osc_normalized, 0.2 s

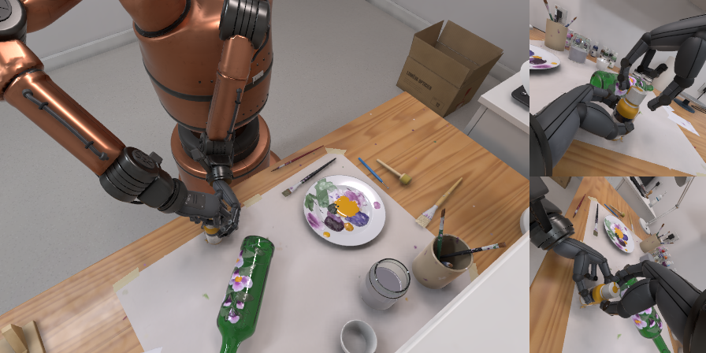R 493 -276 847, 0 0 -100, 53 85 0, 36, tips 13 15 104, 20 64 105, 6 64 105, -8 34 55. L 492 -271 798, 45 -85 -26, -89 -47 0, 28, tips 12 -19 104, 20 -60 105, 5 -60 105, -8 -36 47. Camera 841 -376 1490, -47 33 -82, 57 82 0

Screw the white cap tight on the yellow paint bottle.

[0.011, 0.009, -0.001, 0.000, 0.000, 0.000, 0.26, 0.000, 0.013, 0.000, 0.000, -0.014, 0.000, 0.000, -0.017, 0.000, 0.000, 0.000, 0.000, 0.000, 0.000, 0.000, 0.000, 0.000, 0.000, 0.68, -0.001, -0.029, -0.013, 0.002, 0.018, -0.005, 0.000, 0.015, -0.006, 0.000, 0.000, 0.000]
